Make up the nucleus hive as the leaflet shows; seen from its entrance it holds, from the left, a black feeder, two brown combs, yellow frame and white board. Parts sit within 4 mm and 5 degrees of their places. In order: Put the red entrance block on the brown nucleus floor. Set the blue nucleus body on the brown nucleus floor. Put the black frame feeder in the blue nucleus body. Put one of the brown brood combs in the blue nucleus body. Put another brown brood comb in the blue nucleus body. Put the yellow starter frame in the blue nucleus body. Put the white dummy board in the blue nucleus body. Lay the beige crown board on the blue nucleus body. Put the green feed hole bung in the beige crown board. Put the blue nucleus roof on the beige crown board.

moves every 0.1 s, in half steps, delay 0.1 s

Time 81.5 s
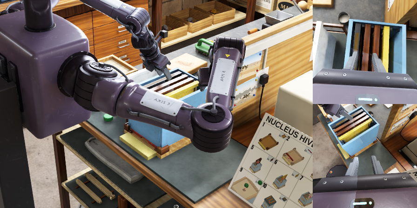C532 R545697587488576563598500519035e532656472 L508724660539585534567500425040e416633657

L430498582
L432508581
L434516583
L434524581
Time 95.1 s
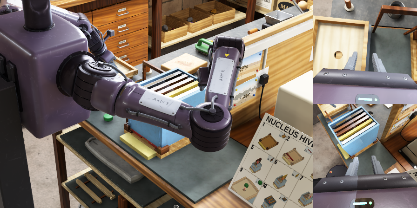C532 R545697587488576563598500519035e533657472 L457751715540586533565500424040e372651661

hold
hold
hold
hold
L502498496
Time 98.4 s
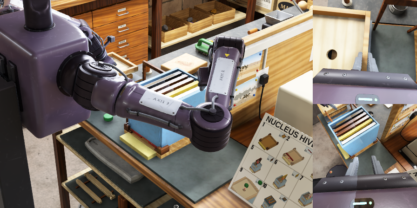C532 R545697587488576563598500519035e532657472 L458751714540586532564499423014e372651661

Re503504508 L500400498502500502500e481468496
L502400496e490470497
L507406491e492476497
L514420482e498482498
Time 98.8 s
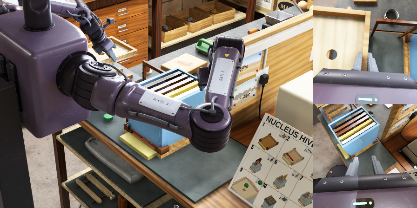C532 R545697587488576563598500519035e532657472 L458732714539586533564500424014e367646659

L523434472e510484503
L534452458e521486506
L547464447502498500500e531486509
L556480434e543488512
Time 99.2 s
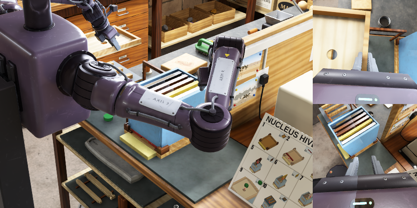C532 R545697587488576563598500519035e532657472 L466719706539586533565499424014e369642660

L563490427e554486513
L565496425
L565498423
L563498423
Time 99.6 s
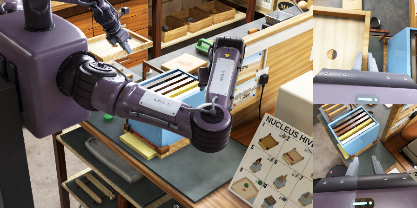C532 R545697587488576563598500519035e533657472 L478718692539586533566500425014e380640662

L563496423
L563496425
L563496425e590490497
L565496425e592488491
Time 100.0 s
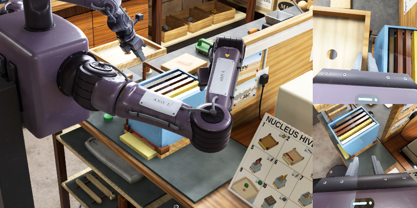C532 R545697587488576563598500519035e532657472 L493718675539586533566499425014e396639662

Re503494506 L563498425e591490485
L563500425502500502500
L561500425
L561502425
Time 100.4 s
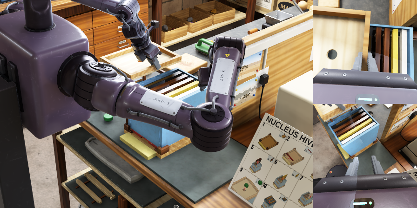C532 R545697587488576563598500519035e532656472 L507719659538586534566500425014e415637658

L563504427
L561508427502500500500
L561508427
L557510430
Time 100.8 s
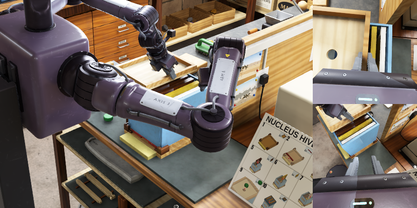C532 R546697587488576563598500519035e532656472 L524721641538586534566500425014e433640649

L554510436e571508445
L538506454
L521502472
L507498487
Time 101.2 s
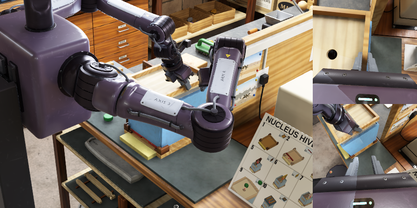C532 R546697586488576563598500519035e532656472 L533723631538586534566500425014e444641641

hold
hold
hold
hold
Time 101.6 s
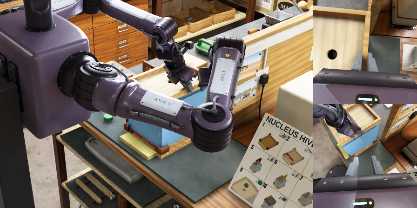C532 R545697587488576563598500519035e532656472 L534723630539586534566500425014e444641640

L496498498
L494498501
L492498501
hold
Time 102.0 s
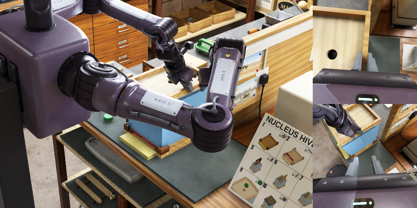C532 R546697587488576563598500519035e532656472 L534723630539586534566500425014e444641640

hold
hold
hold
L496502500502498502500
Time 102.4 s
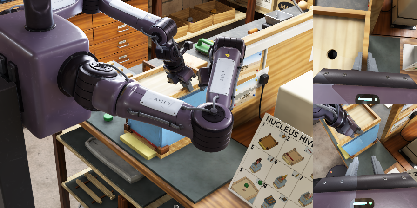C532 R545697587488576563598500519035e532656472 L533723630539586534566500425014e444641640

L494508501
L494512501502498502500
L494514501
L494512501
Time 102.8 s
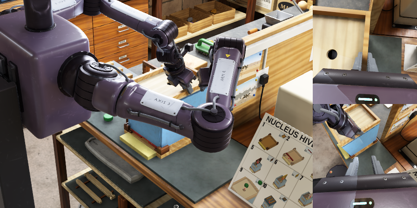C532 R546697587488576563598500519035e532656472 L533726630537586535567501426014e445643640

L494506501
L496500500
hold
hold
hold
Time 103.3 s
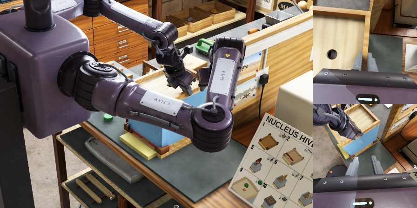C532 R545697587488576563598500519035e532656472 L533727630538586535567501426014e445643640

L496500500500500500521
hold
hold
hold
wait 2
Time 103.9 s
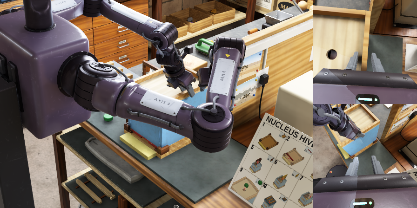C532 R545697587488576563598500519035e532656472 L533728630538586535567501426035e445644640

L496492500
L496482500
L486472501500498500530
L468466505500496500500
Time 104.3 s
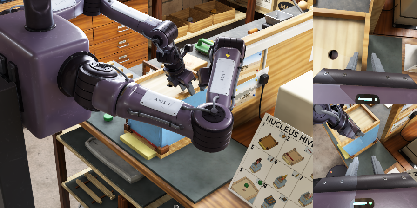C532 R546697587488576563598500519035e532656472 L532724630537586535568501426035e445642640

L443466514498494500500
L416474523498490500500e450476539
L396484529498486500500e444464538
L392486529498486500500e441456532
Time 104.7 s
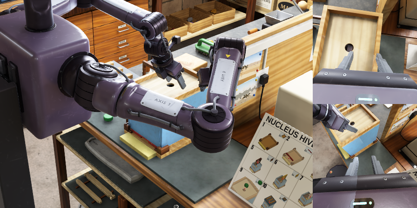C532 R545697587488576563598500519035e533656472 L516719634535586537572500431065e434636648

L392486527498486502500e438452526
L390486527498486502500e436448519
L392486527498486502500e430460521
L392486527498484502500e424476524
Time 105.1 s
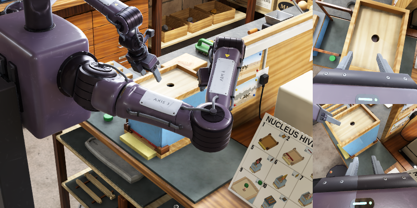C532 R546697587488576564598500519035e532656472 L491715641530587539580500440065e418625654

L392488529498484502500e423472516
L392490529498486502500e419478512
L400496528498488502500e421496512
L412510529500488502500
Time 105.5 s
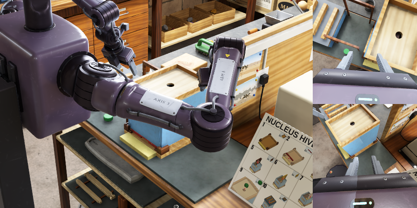C532 R545697587488576563598500519035e532656472 L471714647526587541585500447065e400621658

L427528530500488500500
L443548528498490500500
L459566528498492502500
L475582531500494502500e484564516
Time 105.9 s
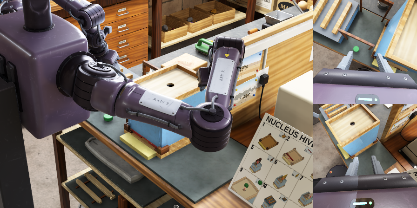C532 R545697587488576563598500519035e533656472 L458726654522588542589500454065e389629661

L485594530500496500500e482584516
L487600529500496500500e485582512
L489600529500496500500e486578505
L491600529500496498500e492562505
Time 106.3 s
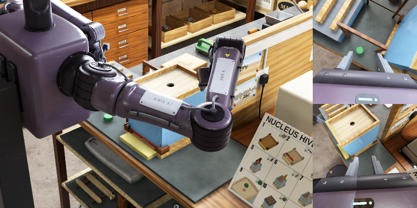C532 R545697587488576563598500519035e533656472 L456749661519588542591500458065e385647663

L491598529500496498500e502548502
L493592527500496498500e510546497
L494578521e502548496
L497552514e502534496
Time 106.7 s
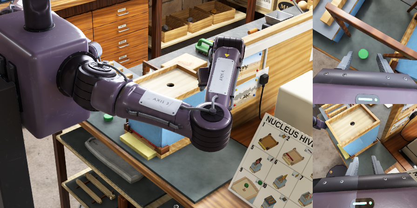C532 R545697587488576563598500519035e533656472 L454766666519588543592500460065e385657663

L497528508500500498500e504516498
Le504508498
L500500498
hold
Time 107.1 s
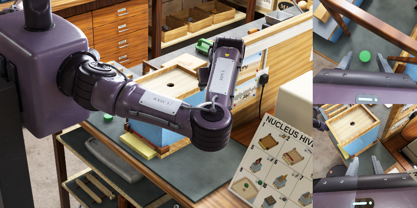C532 R545697587488576563598500519035e532656472 L454770667519588543592500460065e385659662

hold
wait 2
L500498500
L502498500
hold
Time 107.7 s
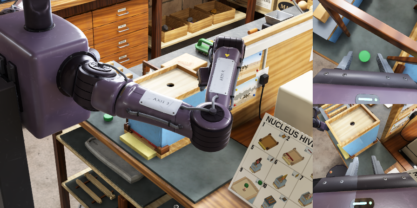C532 R545697587488576563598500519035e533656472 L454770667519588543592499460065e385659662

hold
hold
L498508498
L496518498502500502500
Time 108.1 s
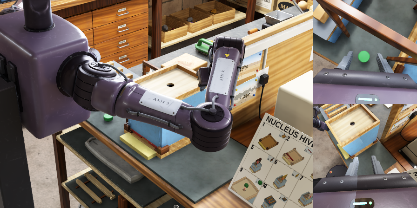C532 R545697587488576563598500519035e533656472 L454771667519588543592500460065e386660662

L496528498
L498534498500498500500
L498532498
L498528498
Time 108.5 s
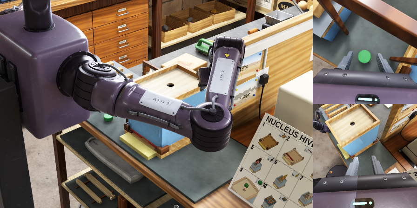C532 R545697587488576563598500519035e533656472 L454778667518588543592500461065e389663662

L498518498
L498512498
hold
hold
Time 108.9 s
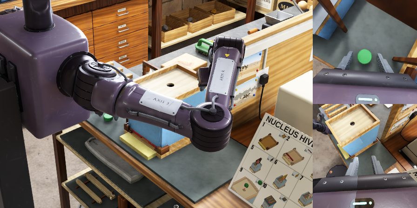C532 R545697587488576563598500519035e533656472 L454781667518588543592500461065e390665662

L498498498500500500460
L498498498500500500460
L498498500500500500460
hold
L498500500500500500460
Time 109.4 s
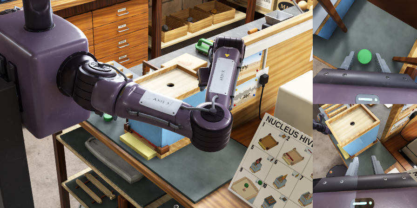C532 R545697587488576563598500519035e533656472 L454781667518588543592500461041e390665662

L498500498500500500460
L498496498
L498486498
L500470498
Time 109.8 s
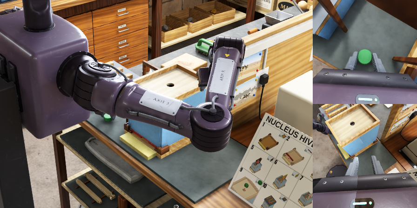C532 R545697587488576563598500519035e533656472 L454780667518588543592501461038e390664662

L501446492500504500500
L505424485500506500500e482464506
L508410479500508500500
L510404475500510500500
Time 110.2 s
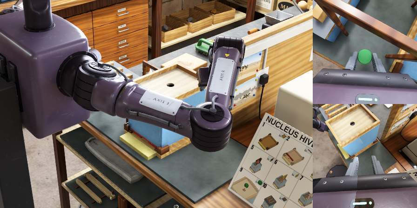C532 R545697587488576563598500519035e532656472 L456764665520588542590500457038e385657663

L512402475500510500500
L512400475500510502500
L512400475500510502500
L511402473500510500500e504460504
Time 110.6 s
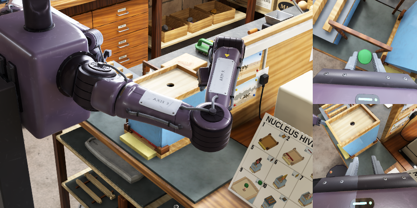C532 R545697587488576563598500519035e533656472 L459743659524588541586500449038e381650663

L511402473500508500500
L515404472500510502500
L523416472500510502500e532448499
L535428472500510500500e546436495
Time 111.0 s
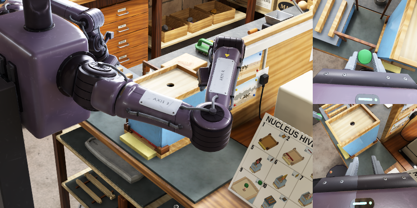C532 R545697587488576563598500519035e533656472 L463721652527588539582500442038e384640662

L551442471500510500500e559434492
L563458469500510500500e573438487
L576476474500510500500e579458486
L586492477500510500500e585480485
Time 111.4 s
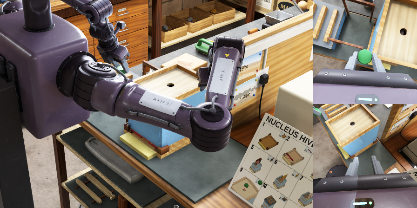C532 R545697587488576563598500519035e533656472 L479713647529588537577501436038e398628660

L591504483500510500500e583496486
L594512490500512498500e581508482
L594520498500512498500
L593524503500510498500
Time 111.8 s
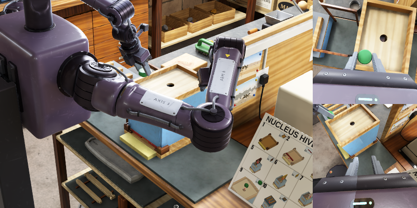C532 R546697587488576563598500519035e533656472 L498716645531589534572501431038e416628656

L589526507500510498500
L581524510500510498500
L559518510
L535512507500504498500
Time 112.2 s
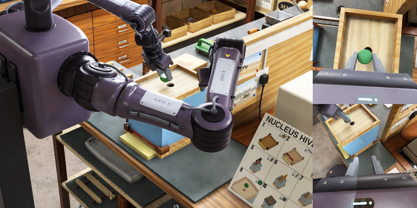C532 R546697587488576563598500519035e532656472 L516721646534589532568501427038e428633651

L511506505
L498500502
hold
hold
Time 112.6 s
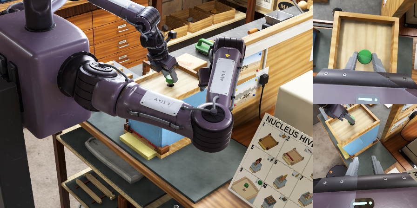C532 R545697587488576563598500519035e532656472 L518722647535588531567500426038e429634651

hold
hold
hold
L494498501
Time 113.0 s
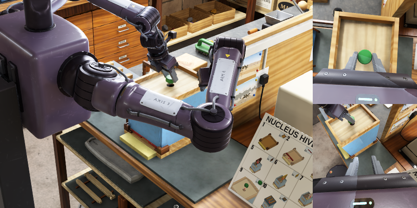C532 R546697587488576563598500519035e532656472 L518722647535588532567500426038e429634651

hold
hold
hold
hold
L498502500
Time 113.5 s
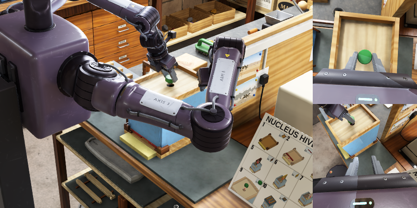C532 R545697587488576563598500519035e532656472 L517722647535588532567500426038e429633651

L496506500
L496512502
L496516502
L498516500
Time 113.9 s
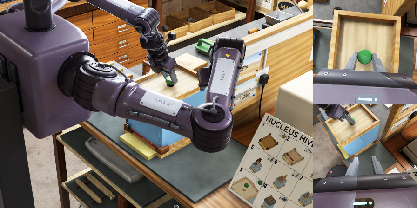C532 R545697587488576563598500519035e532656472 L518725647534588532567500426038e429635651

L498514500
L496510500
L496510500
L498506500
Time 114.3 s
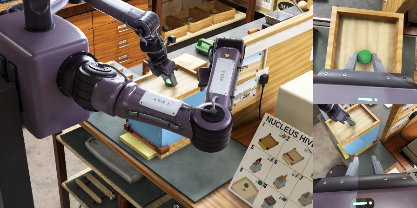C532 R545697587488576563598500519035e532656472 L518727647535588532567500426038e430636651

hold
hold
L496502500500500500518
hold
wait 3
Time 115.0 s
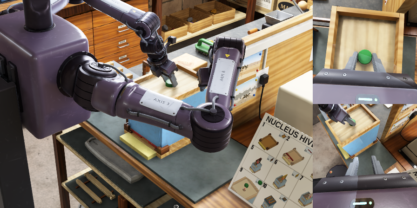C532 R545697587488576563598500519035e532656472 L518727647535588532567500426041e430637651

hold
L496496498
L496486498
L496472500500500500490
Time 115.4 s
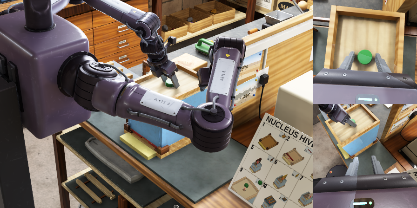C532 R545697587488576563598500519035e532656472 L518727647534588532567500426056e430636651

L496452502
L492436505
L476440521502502498500
L460452538
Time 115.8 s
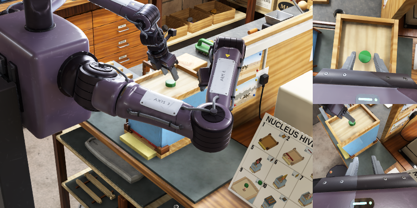C532 R546697587488576563598500519035e532656472 L517716648535588532567500426046e425631652

L444474560
L433490573
L427500578
L427500578
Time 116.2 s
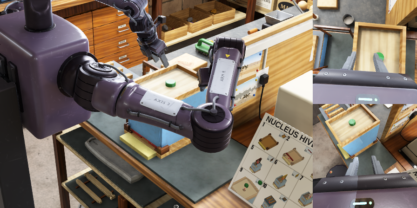C532 R545697587488576563598500519035e532656472 L503712664536588532567500425046e408630659

L429498576502502498500e419510516
L429498576e421508510
L427498576e426510505
L427498578e430514501
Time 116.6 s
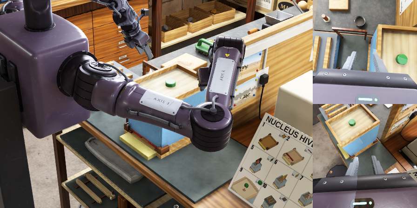C532 R545697587488576563598500519035e532656472 L489712679537587532566500425046e389632661

L429500576e436516499
L429502576e441518496
L433508573502500498500e447516493
L435518569
